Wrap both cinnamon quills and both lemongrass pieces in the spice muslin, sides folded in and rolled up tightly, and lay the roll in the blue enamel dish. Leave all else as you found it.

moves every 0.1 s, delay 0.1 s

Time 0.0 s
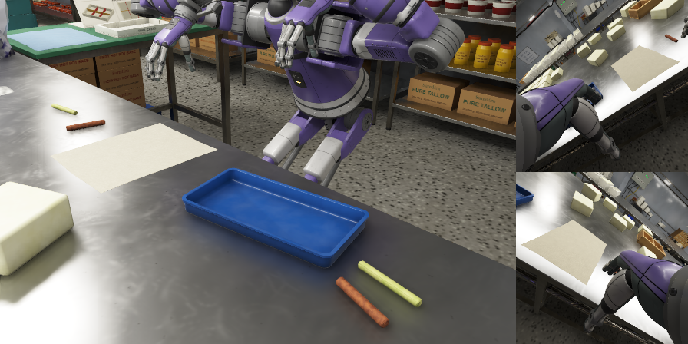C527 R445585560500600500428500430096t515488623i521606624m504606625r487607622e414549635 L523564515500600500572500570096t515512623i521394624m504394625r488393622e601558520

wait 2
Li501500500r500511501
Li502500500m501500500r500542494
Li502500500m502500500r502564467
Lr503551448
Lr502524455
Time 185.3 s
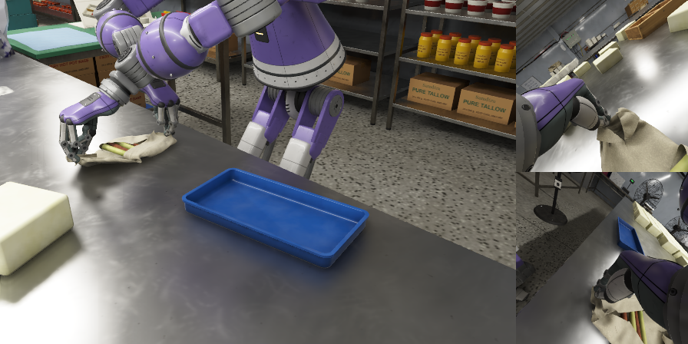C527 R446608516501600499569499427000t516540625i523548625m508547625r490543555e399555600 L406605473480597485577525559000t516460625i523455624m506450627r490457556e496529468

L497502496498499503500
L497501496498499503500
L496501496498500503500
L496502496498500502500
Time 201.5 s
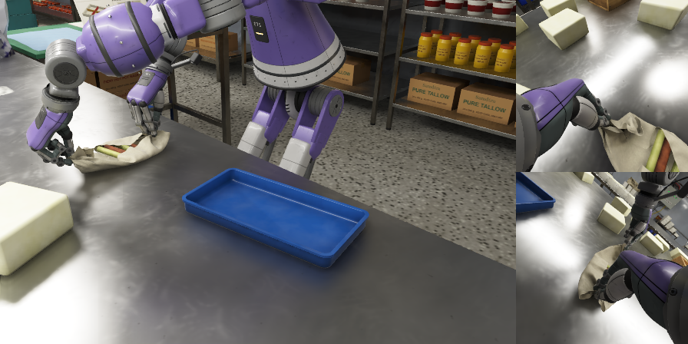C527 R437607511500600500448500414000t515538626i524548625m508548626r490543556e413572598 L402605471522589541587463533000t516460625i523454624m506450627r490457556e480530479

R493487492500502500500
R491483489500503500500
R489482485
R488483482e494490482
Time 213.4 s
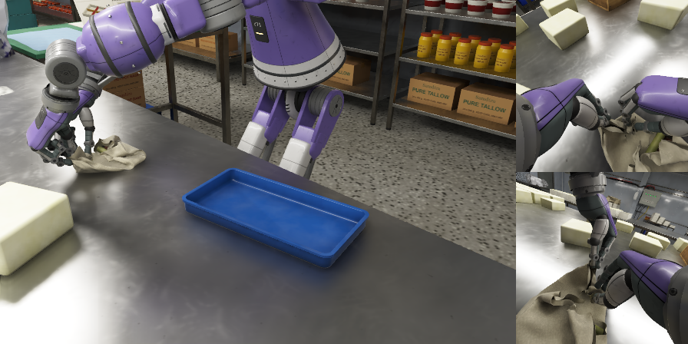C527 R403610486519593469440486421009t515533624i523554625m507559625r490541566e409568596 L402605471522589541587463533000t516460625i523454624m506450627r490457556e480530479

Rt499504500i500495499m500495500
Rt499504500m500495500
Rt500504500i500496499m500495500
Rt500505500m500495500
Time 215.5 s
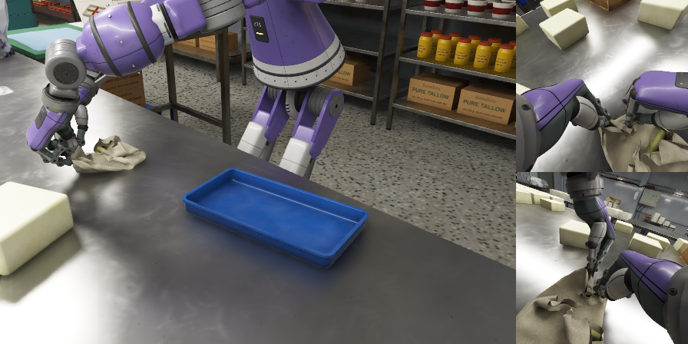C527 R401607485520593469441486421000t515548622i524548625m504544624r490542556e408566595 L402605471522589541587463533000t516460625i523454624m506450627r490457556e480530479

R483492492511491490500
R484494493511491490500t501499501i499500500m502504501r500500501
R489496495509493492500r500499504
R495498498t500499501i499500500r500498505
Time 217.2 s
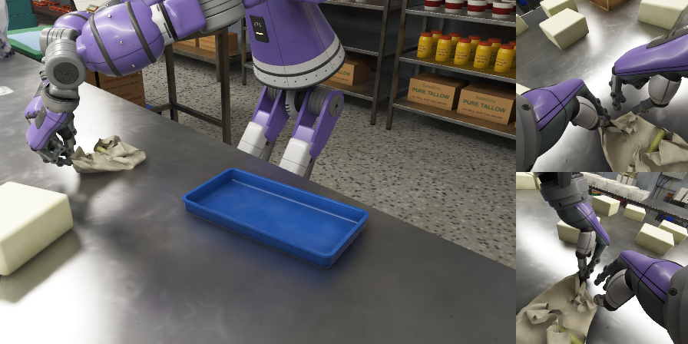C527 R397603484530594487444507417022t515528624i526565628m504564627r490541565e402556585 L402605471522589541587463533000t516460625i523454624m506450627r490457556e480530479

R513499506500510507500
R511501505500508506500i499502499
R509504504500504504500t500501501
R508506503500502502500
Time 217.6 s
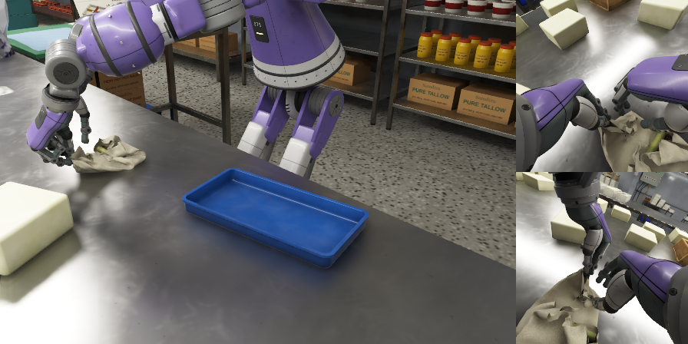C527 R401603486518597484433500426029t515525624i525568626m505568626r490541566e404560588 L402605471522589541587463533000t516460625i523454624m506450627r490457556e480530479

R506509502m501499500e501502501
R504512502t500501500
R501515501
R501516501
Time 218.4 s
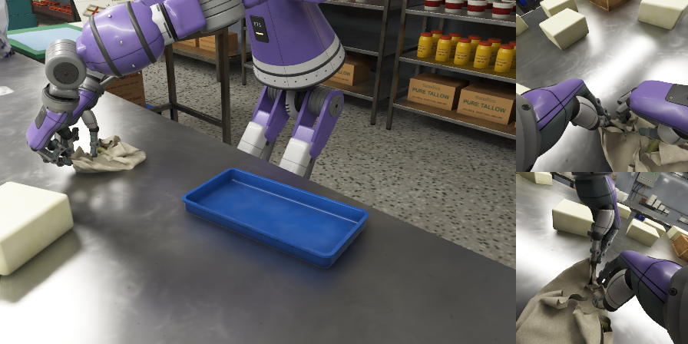C527 R404612487517597484432499427026t515526624i524568625m506567626r490541566e406563589 L402605471522589541587463533000t516460625i523454624m506450627r490457556e480530479

hold
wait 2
R499500499t500505500i500495500m500494500
R498500498
R497499497i500495500m500494500
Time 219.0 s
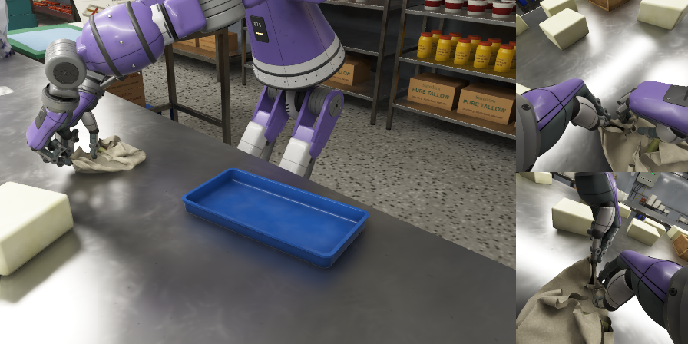C527 R404612487516597484432499427019t515529624i524564625m507563626r490541566e407563588 L402605471522589541587463533000t516460625i523454624m506450627r490457556e480530479

R497500497t500504500i500495500m500494499
R497500497t500504500i500495500m500494500
R498500497t500504500i499494500m500494500
R498499497t500504500i499494500m500495500
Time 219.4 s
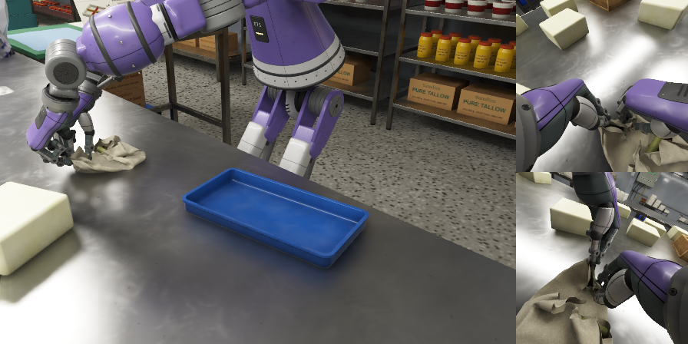C527 R403612486516597484432499427010t515533624i524559626m507557626r490541566e407563587 L402605471522589541587463533000t516460625i523454624m506450627r490457556e480530479

R498500497t500504500i500494500m500494500
Rt500505500i500494500m500494500
Rt500505500i500494500m500494500
Rt500506500i500493499
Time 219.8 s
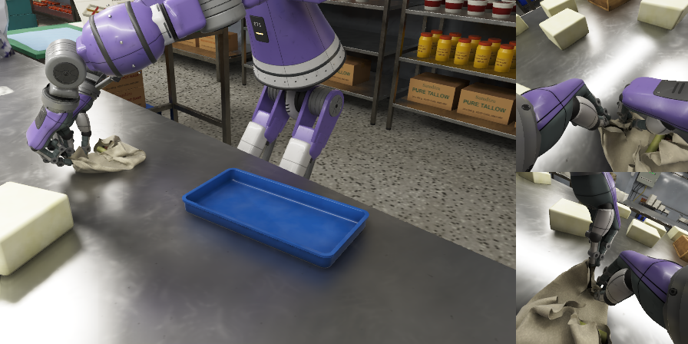C527 R402612485516597484432499427000t516537625i524553626m507551626r490541566e407563586 L402605471522589541587463533000t516460625i523454624m506450627r490457556e480530479

Rt499507499m500496499
Rt500507498i499496499m499495498
Rt501514495i497493498m499492496r500500499
Rt502521492i496490496m498489494r500500497
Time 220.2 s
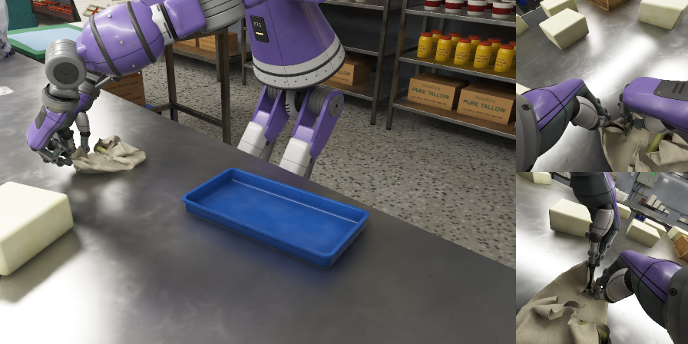C527 R402612485516597484432499427000t515537626i525550626m507550627r490541566e407563586 L402605471522589541587463533000t516460625i523454624m506450627r490457556e480530479

Rt502524491i496489495m498488493
Rt502523491r500500497
Rr500500497
hold
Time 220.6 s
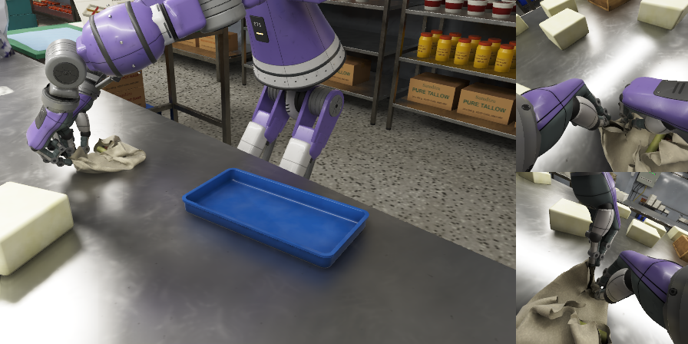C527 R402612485516597484432499427000t515538625i524550626m506549626r490541562e407563586 L402605471522589541587463533000t516460625i523454624m506450627r490457556e480530479

Rr500500497
hold
Rr500501497
R500500500
R499497500r500501498
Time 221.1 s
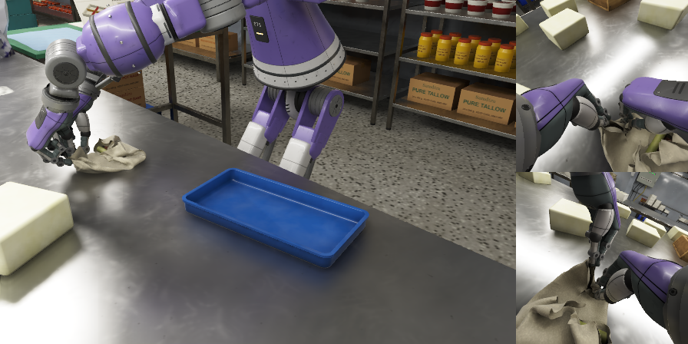C527 R402612485516597484432499427000t515538625i524550626m506549626r490542558e407563586 L402605471522589541587463533000t516460625i523454624m506450627r490457556e480530479

R498494500r500501498
R495488499501499499500
R492485498501497497500r500501499
R488485497502494492500
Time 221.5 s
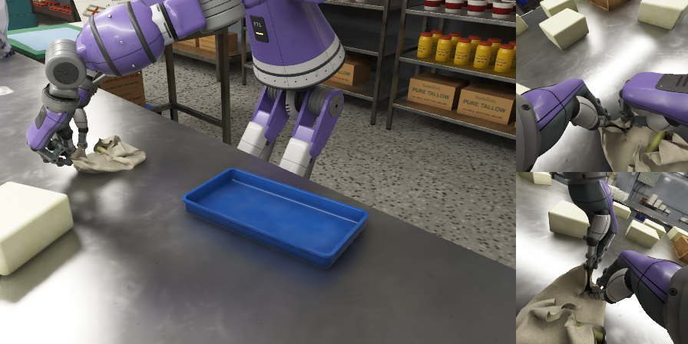C527 R401609485518597485433501426000t515538625i524550626m506549626r490543556e406562586 L402605471522589541587463533000t516460625i523454624m506450627r490457556e480530479

R486489496502492489500
R487491496502492489500
R491495497501494491500
R495497498501497495500
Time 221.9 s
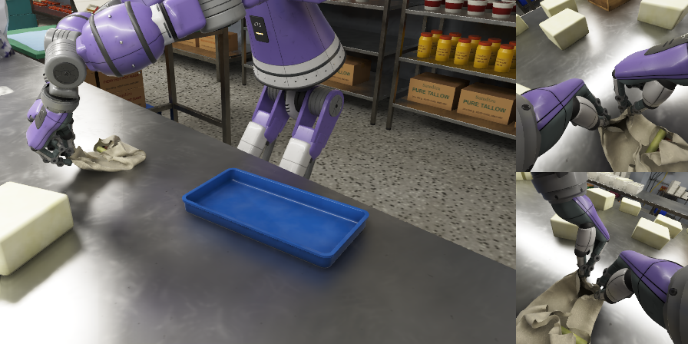C527 R396605484532594490441512420000t515538625i524550626m506549626r490543555e403556584 L402605471522589541587463533000t516460625i523454624m506450627r490457556e480530479

R497498499500499498500
hold
R500501500
hold
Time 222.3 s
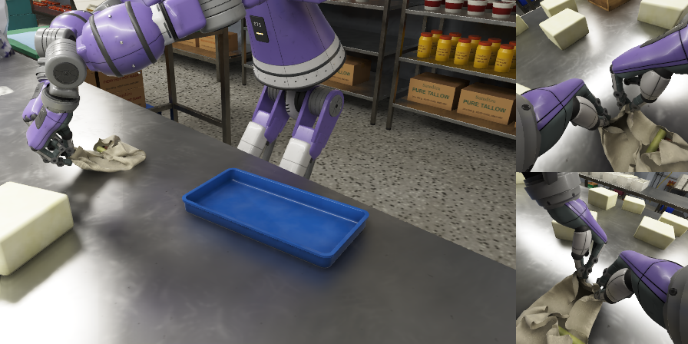C527 R395604483535593491443513419000t515538625i524550626m506549626r490543555e402555582 L402605471522589541587463533000t516460625i523454624m506450627r490457556e480530479

hold
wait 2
R501497502501498500500 L502496501
R501493503502495500500 L505491502500501501500
R502487505502492499500 L508484504501501503500
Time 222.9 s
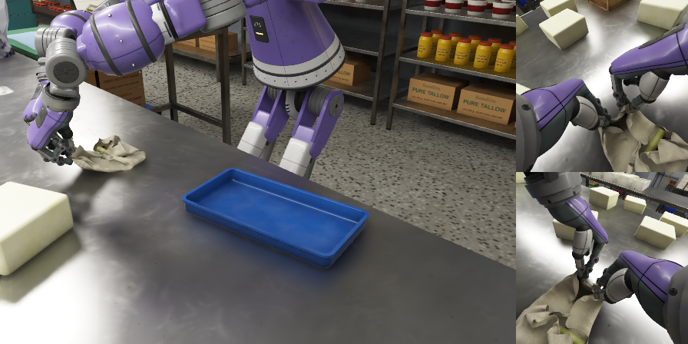C527 R396603484536593493446514417000t515538625i524550626m506549626r490543555e402554582 L403603471521589541587464533000t516460625i523454624m506450627r490457556e482528477

R504483507503489498500 L511479507501501504500
R505480509503488498500 L514475509501501505500
R508480511504490498500e492487503 L516475511501501505500e527476480
R510482514504493498500 L518479512500501504500
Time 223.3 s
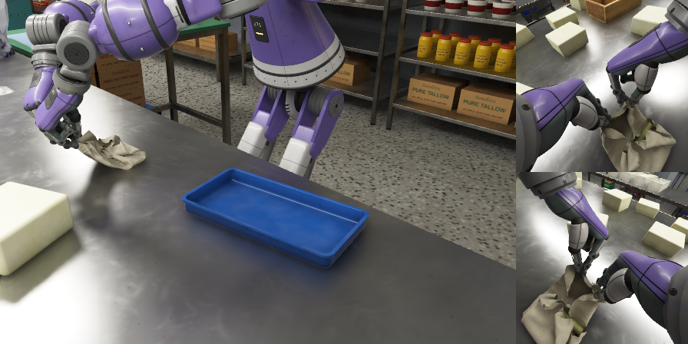C527 R398596487538593501457518411000t515538625i524550626m506549626r490543555e400551582 L407595474517590541590469532000t516460625i523454624m506450627r490457556e490523470

R512484516 L519481514500501503500
R514486516502498499500 L520486515500500502500
R515488517502500499500 L520487515500500502500
R514490516 L519490515499500502500
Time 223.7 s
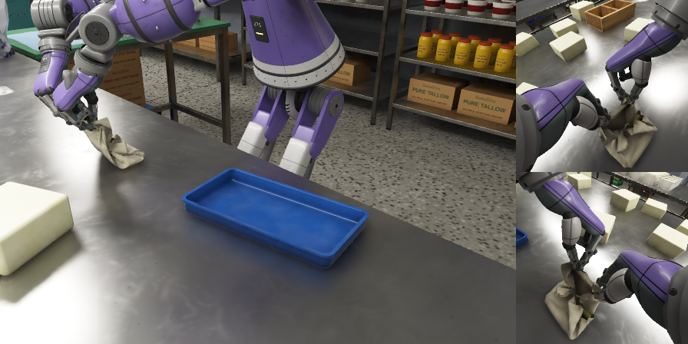C527 R403590493539592506462522410000t515538625i524550626m506549626r490543555e397548586 L415588480513591541591473532000t516460625i523454624m506450627r490457556e500514464

R512494514501500499500 L516493514499500502500
R509496510 L512496511500500502500e510490497
R507498506 L508498507
R503499503
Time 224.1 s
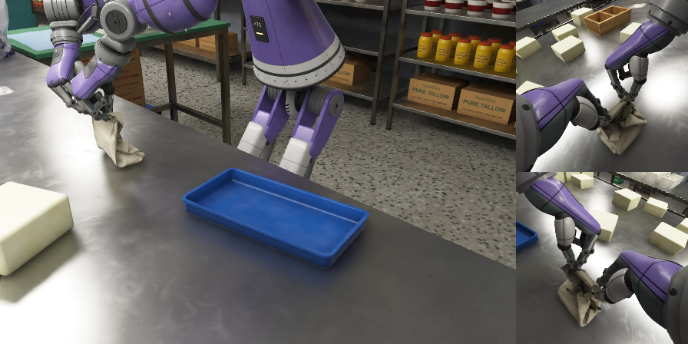C527 R408587499540591507462523410000t515538625i524550626m506549626r490543555e396548591 L420585485510591540592476532000t516460625i523454624m506450627r490457556e507509462

hold
L500500500
hold
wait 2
R503500503499500500500 L504500503499500501500
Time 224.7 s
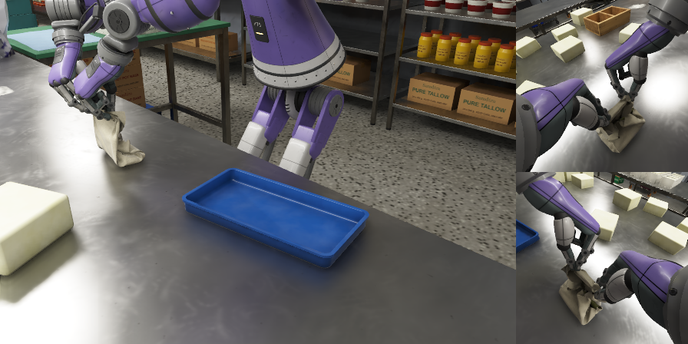C527 R408587499540591507462524411000t515538625i524550626m506549626r490543555e396548592 L421585485510591540592476532000t516460625i523454624m506450627r490457556e508508461

R507500507498500501500 L508501507499500502500
R513501513496500502500 L515502513498500504500
R518503518495500502500 L520503518498501506500
R521505521493500502500 L523506521497501507500
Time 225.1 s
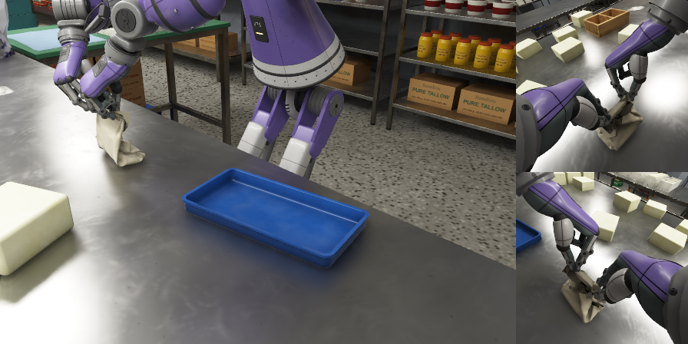C527 R411587501539592504462520410000t515538625i524550626m506549626r490543555e396549596 L424586488507592538592479532000t516460625i523454624m506450627r490457556e511507461

R522508521492500503500 L524510522497500508500
R521513520491500504500 L523515521497500509500
R519517518491500504500e507509531 L521518518497500510500
R516521517490500504500e509510531 L518523516497500511500
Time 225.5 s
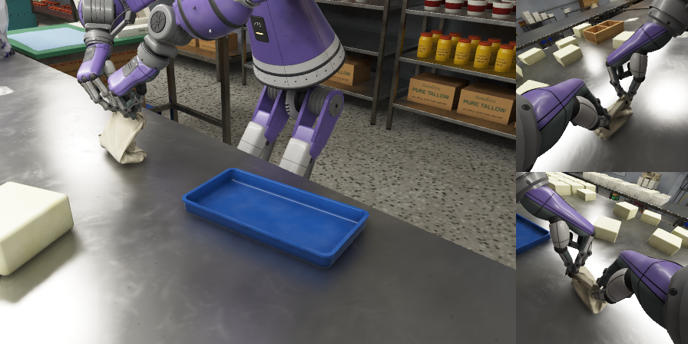C527 R419591509534594494461508408000t515538625i524550626m506549626r490543555e398554608 L433589496497594534594491532000t515460625i523455624m506450627r490457556e520512458

R514525514489499504500e512512530 L515526513496500512500
R510527511488499505500e515515527 L511529509496500512500
R507526507489500505500e516514523 L507528505496500512500
R504525504491500504500 L504527503496500510500
